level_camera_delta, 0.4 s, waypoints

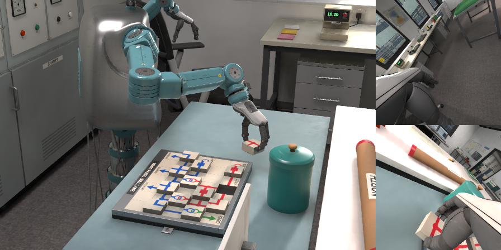R 212 702 1519, 0 100 1, 65 0 -76, 44, tips 15 14 124, 21 73 125, 4 73 125. L -6 608 2482, 0 100 0, -88 0 -47, 96, tips 15 12 123, 21 -106 124, 4 -106 125. Base. Camera 789, 0 39 92, 100 -1 0

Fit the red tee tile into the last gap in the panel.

R455500415500552501485t503535491i499478494m500488496 L500500500 B500500500
